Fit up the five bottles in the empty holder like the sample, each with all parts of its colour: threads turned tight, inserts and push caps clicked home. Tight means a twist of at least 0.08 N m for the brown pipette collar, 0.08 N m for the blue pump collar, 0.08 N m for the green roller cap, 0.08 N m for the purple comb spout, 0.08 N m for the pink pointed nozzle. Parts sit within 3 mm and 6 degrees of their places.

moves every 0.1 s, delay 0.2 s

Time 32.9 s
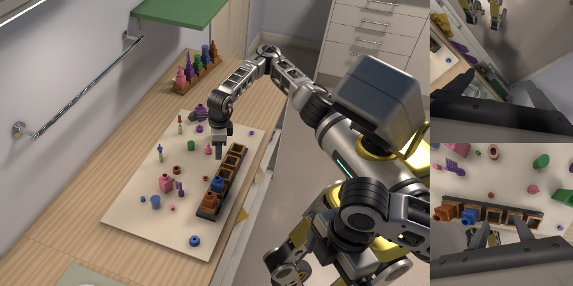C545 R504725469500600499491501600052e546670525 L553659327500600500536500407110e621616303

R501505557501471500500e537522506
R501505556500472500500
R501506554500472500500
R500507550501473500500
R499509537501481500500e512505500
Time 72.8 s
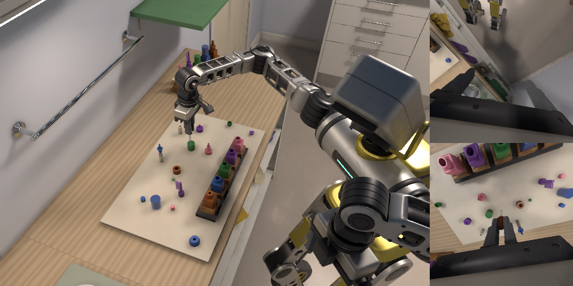C545 R480715479500600501458500409011e538667521 L553659327500600500536500407110e621616303

R517493447
R517492447
R517493448500499500500
R517494450e476485472
R516496453
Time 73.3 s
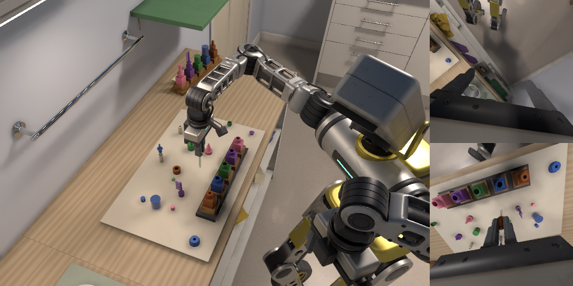C545 R490711449500600500459500409011e526661511 L553659327500600500536500407110e621616303

R511501465
R507506478
R503504489
hold
R500500500
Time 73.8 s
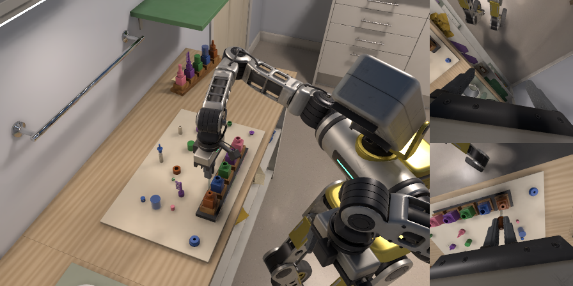C545 R497710428500600501460500408011e515656497 L553659326500600500536500407110e621616303

hold
hold
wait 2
R500506500
R500511500
R500514501
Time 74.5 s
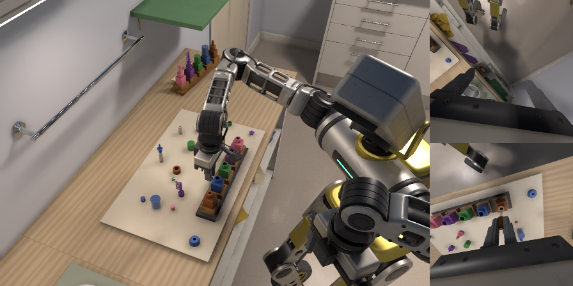C545 R498711427500600500460500408011e515656497 L553659327500600500536500407110e621616303

R500514501
R500514500
R499513500
R500514500
R500514500
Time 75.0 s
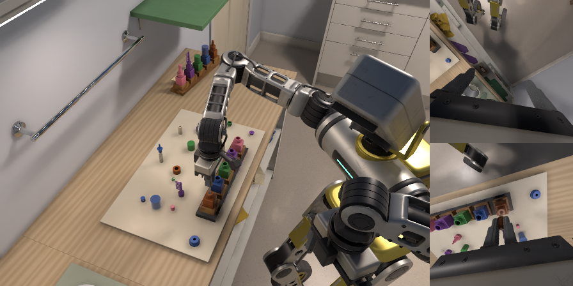C545 R498719427500600500460500408011e515659497 L553659327500600500536500407110e621616303

R500514500
R500513500
R500512500
R500511500e499501498
R500507500
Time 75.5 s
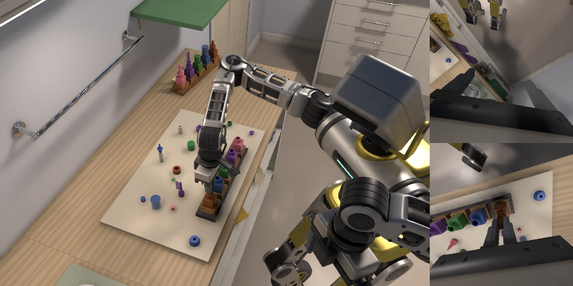C545 R498726427500600500460500408011e514662497 L553659327500600500536500407110e621616303

hold
hold
R500501500500500500515
hold
hold
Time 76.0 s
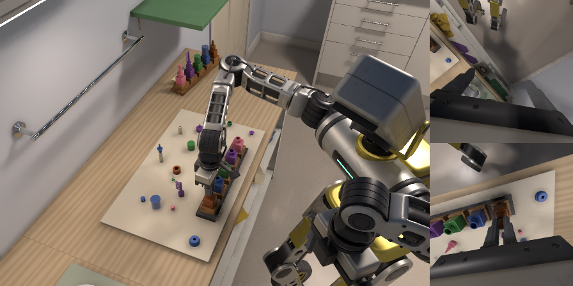C545 R498728427500600500460500408012e514662496 L553659327500600500536500407110e621616303

hold
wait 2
R500495500
R500488500
R500481500
R499476501500500500519
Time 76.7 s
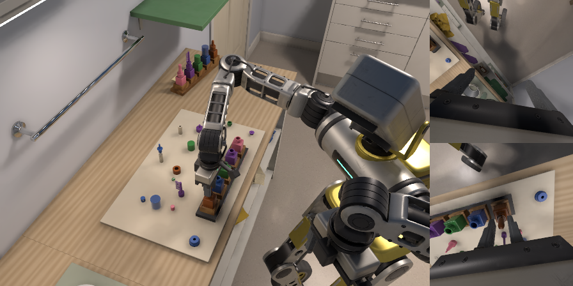C545 R498727427500600500460500408026e514662496 L553659327500600500536500407110e621616303

R494476508500504500500
R487481517500509500500
R479499529500514500500
R473518537500518499500
R470528540500520499500
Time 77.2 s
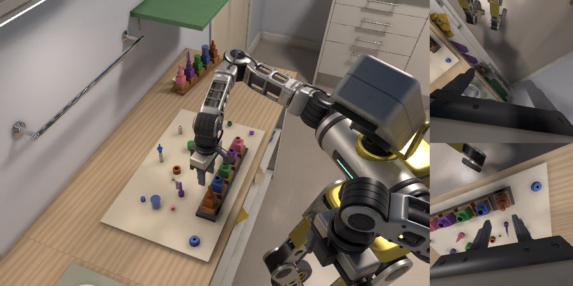C545 R494716432499600500452499412045e516659500 L553659326500600500536500407110e621616303

R470530540500520500500e511509514
R471531540500520501500e510507512
R471530540501520501500
R472531538501520500500
R475530534500518500500
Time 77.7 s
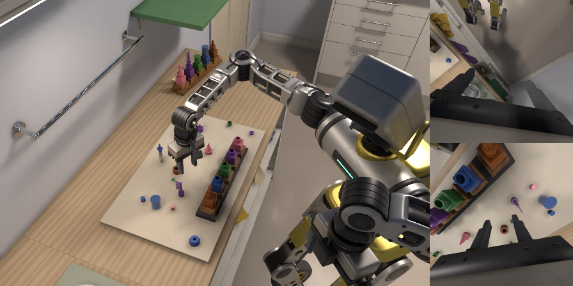C545 R477732454500600500423500437045e523665508 L553659327500600500536500407110e621616303

R482525525500512501500
R490519514500506501500
R495510505
R498503501500501501500
hold
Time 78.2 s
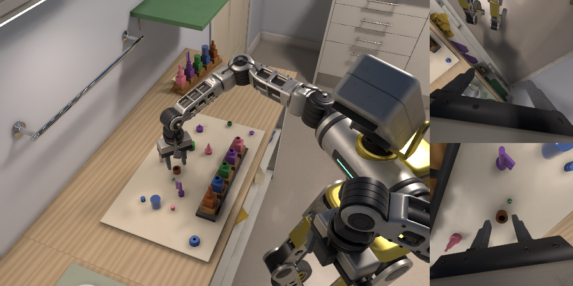C545 R467745468500600500410500457045e523669509 L553659327500600500536500407110e621616303

hold
hold
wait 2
R500507499
R500514499
R501515500
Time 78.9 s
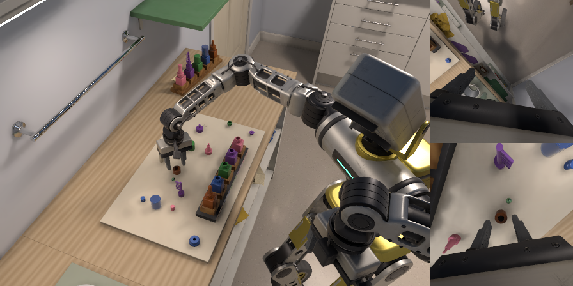C545 R467746468500600500409500458045e523670509 L553659327500600500536500407110e621616303

R501512500
R500508500
hold
hold
R500500500500500500472
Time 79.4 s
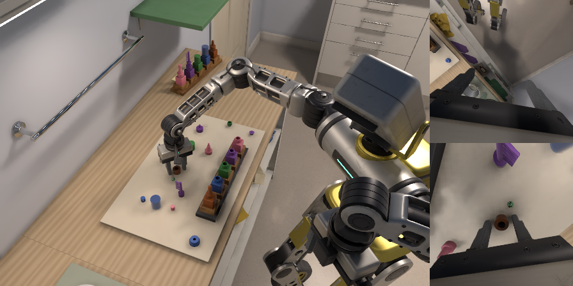C545 R467752468500600500409500458045e522672508 L553659327500600500536500407110e621616303

hold
hold
hold
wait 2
R501492499500492500500
R502484497500484500500
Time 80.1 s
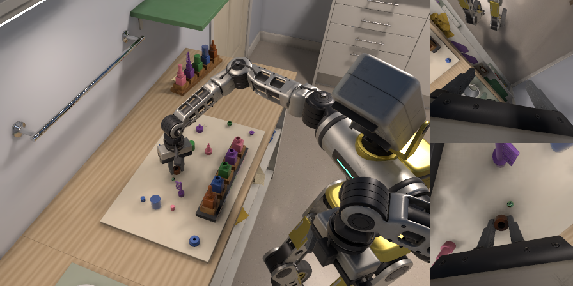C545 R467752468500600500409500458027e522672508 L553659327500600500536500407110e621616303

R507476491500476500500
R512471484500469499500
R517470477500466499500e502489501
R521472471500466500500e499488498
R523474469500466500500
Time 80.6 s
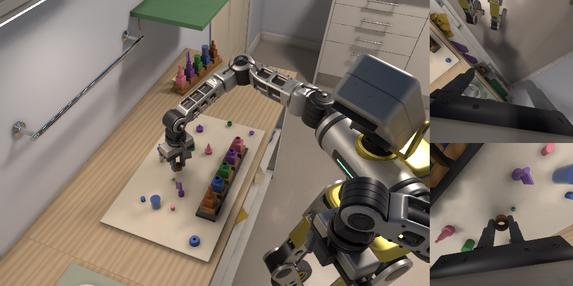C545 R470742464500600500430500428027e523669509 L553659327500600500536500407110e621616303

R524475468500466499500
R524475467500467499500
R524476467500467499500
R524476467500466500500
R525477468500466500500
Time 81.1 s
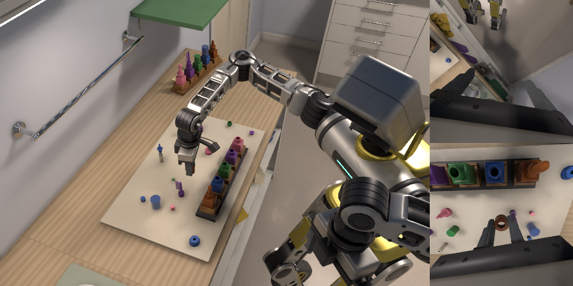C545 R483728447500600500489500401027e522664507 L553659327500600500536500407110e621616303

R523481469500466499500
R520488472500468499500e489490483
R514498481500478500500
R508506489500489500500
R504507495
